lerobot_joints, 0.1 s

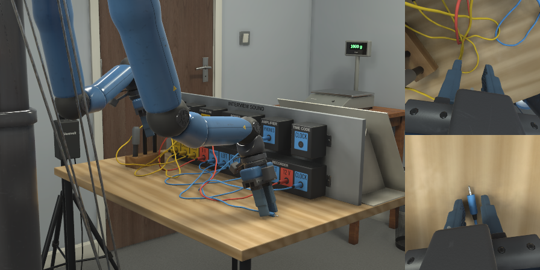R joints -16 14 69 -20 -84 94, 515 -173 16, 9 -33 -94, -97 -25 0, 27. L joints 30 6 105 13 -102 -55, 465 378 152, 23 -13 -96, -48 -88 0, 34. Torso joints 741. Base. Camera -463 -1266 500, 56 81 -19, 82 -57 0
{"right_j1.pos": -15.7, "right_j2.pos": 13.7, "right_j3.pos": 69.1, "right_j4.pos": -20.3, "right_j5.pos": -83.7, "right_j6.pos": 93.6, "right_grip.pos": 29, "left_j1.pos": 29.8, "left_j2.pos": 5.9, "left_j3.pos": 105.0, "left_j4.pos": 13.3, "left_j5.pos": -102.5, "left_j6.pos": -54.6, "left_grip.pos": 36, "t1.pos": 741.5, "forward.pos": 0.0, "left.pos": 0.0, "turn_left.pos": 0.0}

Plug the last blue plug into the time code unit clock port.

{"right_j1.pos": -15.7, "right_j2.pos": 13.8, "right_j3.pos": 68.8, "right_j4.pos": -20.3, "right_j5.pos": -83.6, "right_j6.pos": 93.7, "right_grip.pos": 0, "left_j1.pos": 29.8, "left_j2.pos": 6.0, "left_j3.pos": 104.9, "left_j4.pos": 13.3, "left_j5.pos": -102.5, "left_j6.pos": -54.6, "left_grip.pos": 36, "t1.pos": 741.3, "forward.pos": 0.0, "left.pos": 0.0, "turn_left.pos": 0.0}
